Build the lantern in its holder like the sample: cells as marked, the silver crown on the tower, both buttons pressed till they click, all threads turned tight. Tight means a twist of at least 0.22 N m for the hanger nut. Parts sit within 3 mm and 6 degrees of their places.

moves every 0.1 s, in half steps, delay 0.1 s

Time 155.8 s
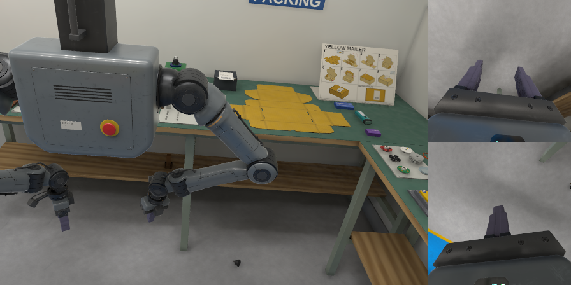C531 R457741500479596519584508553000e551652476 L378742489500600500449500586068e329650423

hold
hold
R498504501 L500504500
R498510501e498510501 L500510500e500510500
R500520500e500520500 L500520500e500520500
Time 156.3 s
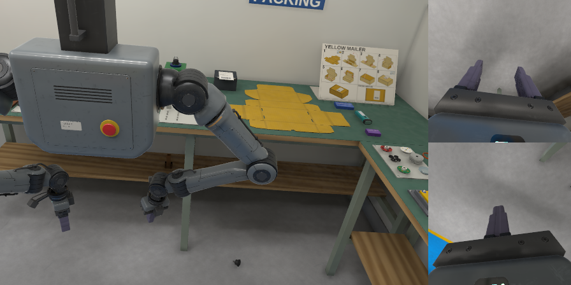C531 R457742500479596519584508553000e551652476 L378743489500600500449500586068e329651423

R502528499e502528499 L500528500e500530500
R502536499e500536500 L500536500e500536500
R500542500e498542501 L500542500e500540500
R498550501e496544501 L500550500e501544504
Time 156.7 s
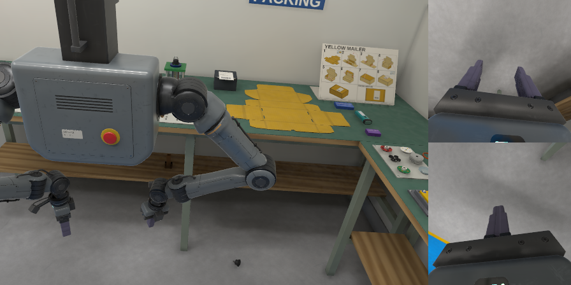C531 R457750500479596519584508553000e551660476 L378751489500600500449500586068e329659423

R500550500e496544501 L500550500e499544504
R500544500e500542500 L500544500e501542502
R500542500e500540500 L500542500e500540500
R500540500e500540500 L500540500e500540500
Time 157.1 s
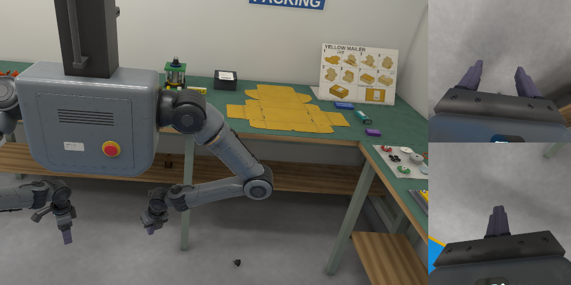C531 R457760500479596519584508553000e550670476 L378761489500600500449500586068e329668424

R500540500e502540499 L500538500e500540500
R500540500e500540500 L500540500e500540500
R502538499e500538500 L500540500e500540500
R500540500e500540500 L500540500e500540500
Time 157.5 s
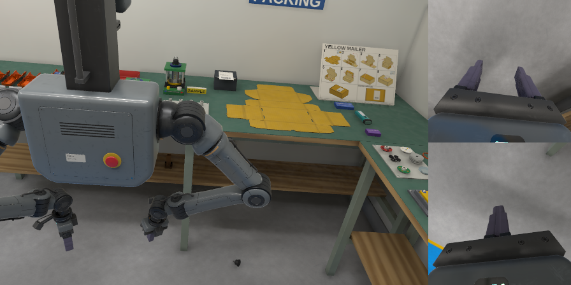C531 R457769500479596519584508553000e550679476 L378770489500600500449500586068e329677424

R500540500e500540500 L500540500e500540500
R500538500e500540500 L500538500e499540498
R500540500e500540500 L500540500e500540500
R500540500e500540500 L500540500e500540500
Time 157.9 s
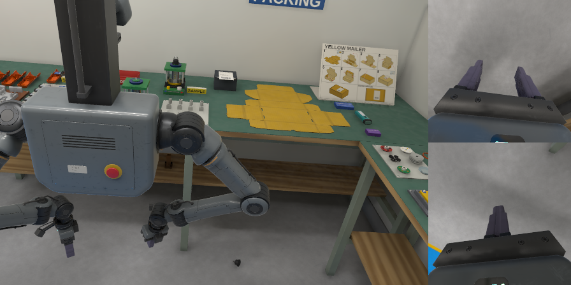C531 R457778500479596519584508553000e550688476 L378779489500600500449500586068e329686424

R500540500e500540500 L500540500e500540500
R500540500e500540500 L500540500e500540500
R500542500e500540500 L500540500e500540500
R500540500e500540500 L500540500e500540500
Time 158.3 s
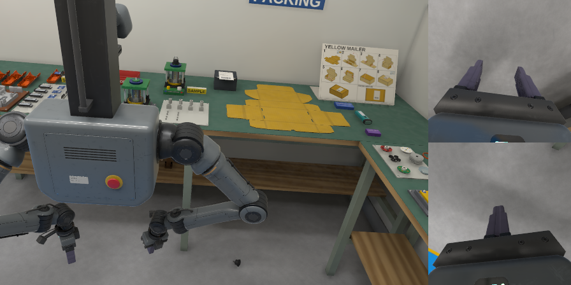C531 R457787500479596519584508553000e550697476 L378788489500600500449500586068e329695424

R500538500e500540500 L500540500e500540500
R500540500e500540500 L500540500e500540500
R500540500e500540500 L500540500e500540500
R500540500e500540500 L500540500e500540500
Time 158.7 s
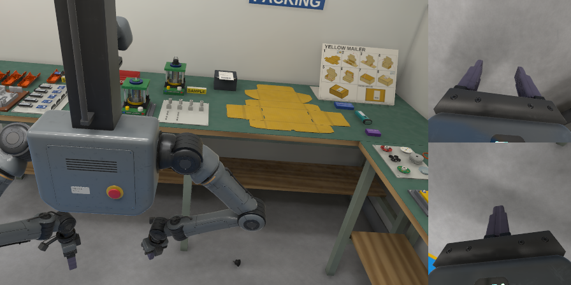C531 R457796500479596519584508553000e550706476 L378797489500600500449500586068e329704424

R500540500e500540500 L500540500e500540500
R500538500e500540500 L500538500e500540500
R500534500e502538499 L500534500e501538498
R500526500e504536499 L500526500e500536494
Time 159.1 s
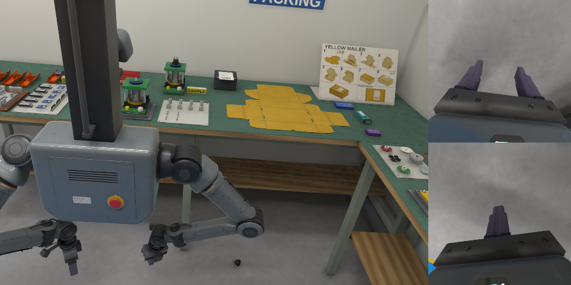C531 R457805500479596519584508553000e550715476 L378806490500600500449500586068e329713423

R500518500e504524499 L500518500e501524496
Le500510500
R500502500
hold
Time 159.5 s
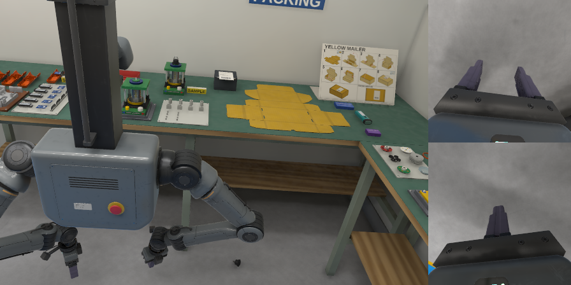C531 R457807500479596519584508553000e551718476 L378808489500600500449500586068e329716423

L500502500
hold
hold
B503497500
B508490500
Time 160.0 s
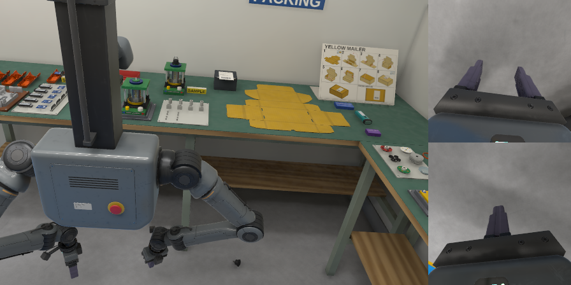C531 R457807500479596519584508553000e551718476 L378808489500600500449500586068e329716424

B514482500
B521474500
B527466500
B532460500
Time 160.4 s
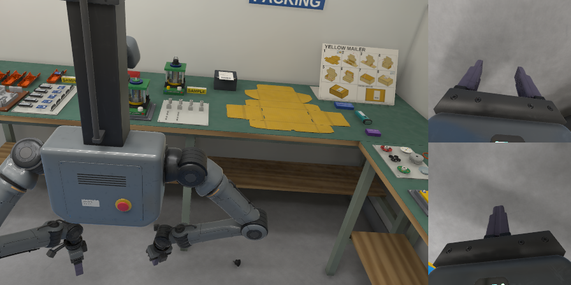C531 R465807506479596519584508553000e562718485 L386808496500600500449500586068e340716432

B536455500
B538452500
B539450500
B540450500
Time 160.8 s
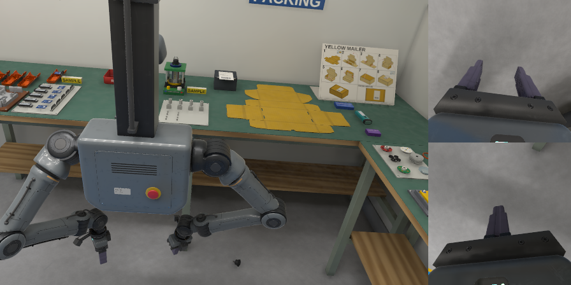C531 R487807524479596519584508553000e583718502 L408808513500600500449500586068e362716449

B540451501
B537453501
B534457500
B530462500
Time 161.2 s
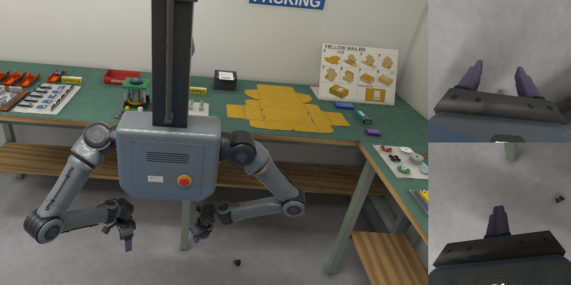C531 R509807542479596519584508553000e604718519 L430808531500600500449500586068e383716466

B525469500
B519476500
B512484500
B506493500
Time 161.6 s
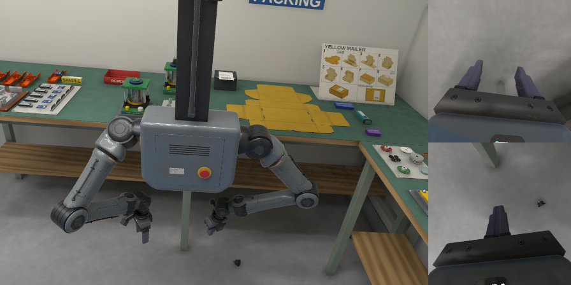C531 R522807552479596519584508553000e616718528 L443808542500600500449500586068e394716475

hold
hold
hold
hold
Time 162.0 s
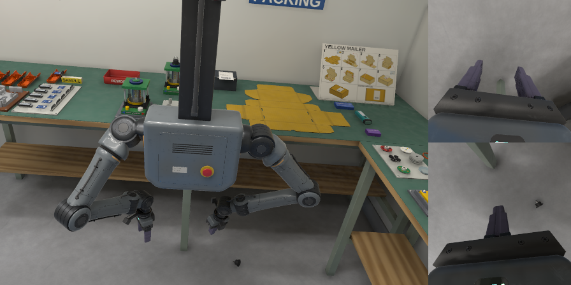C531 R521807552478596519584508553000e616718528 L442808542500600500449500586068e394716475

hold
hold
hold
hold
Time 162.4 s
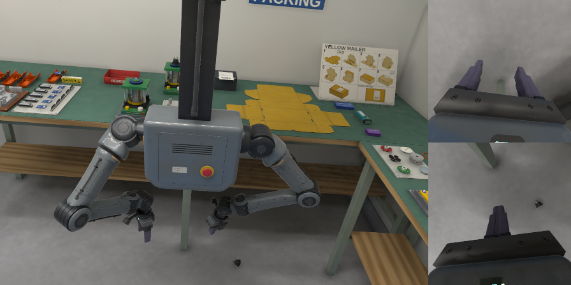C531 R523807553479596519584508553000e616718528 L444808542500600500449500586068e394716476

hold
R517528508494494493540
R540558515489486484540
R554574522486482479540
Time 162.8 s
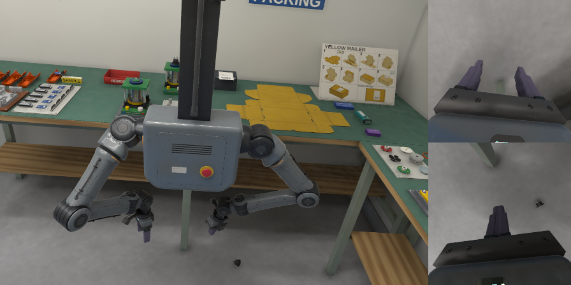C531 R525811553482597516583507556000e614719530 L443808542500600500449500586068e394716476

R557582523483480478540
R557586523481478477540
R558586520481478477529
R559584522481478477500
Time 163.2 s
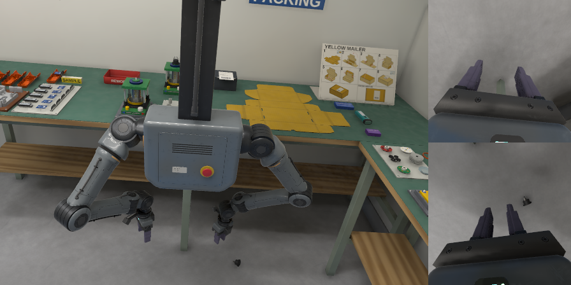C531 R538830558497600501573501568045e606725536 L443808542500600500449500586068e394716476

R561584524481478477500
R561584524483478476500
R557580523483478478500
R547566517486482481500
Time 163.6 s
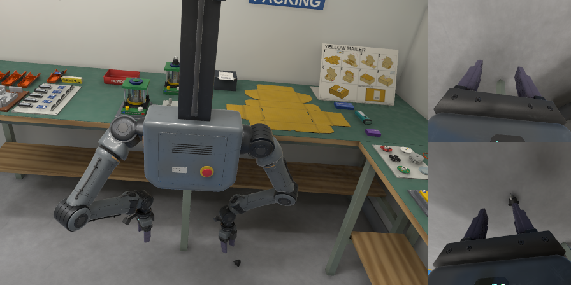C531 R551849563516598488560500580052e592732546 L443808542500600500449500586068e394716476

R535548513489488484500
R521524506
R507506502499498498500
hold
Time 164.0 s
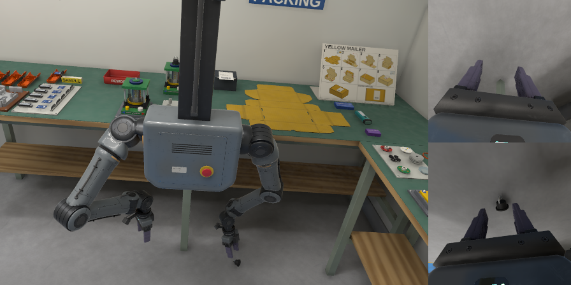C531 R557858566526595483554500584052e584734550 L443808542500600500449500586068e394716476

hold
hold
hold
hold
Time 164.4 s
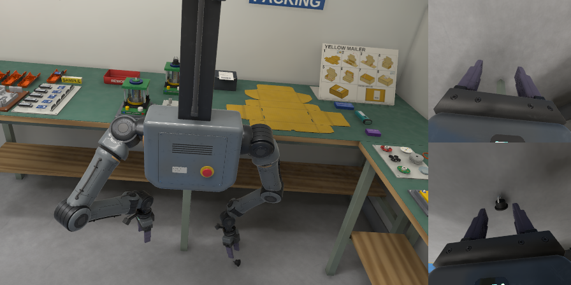C531 R557858566526595483554500584052e585734550 L443808542500600500449500586068e394716476

hold
R500500500
hold
hold
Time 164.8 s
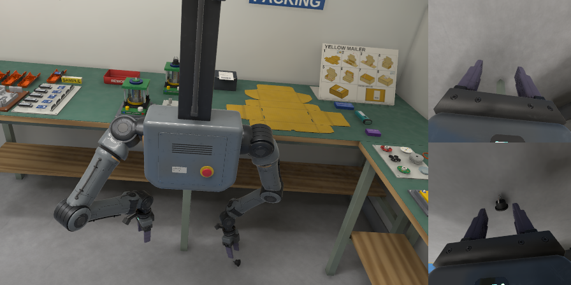C531 R557858566526595483554500584052e584734550 L443808542500600500449500586068e394716476

hold
R504514499
R510530497500498500500
R511536495
R509534495500498500500
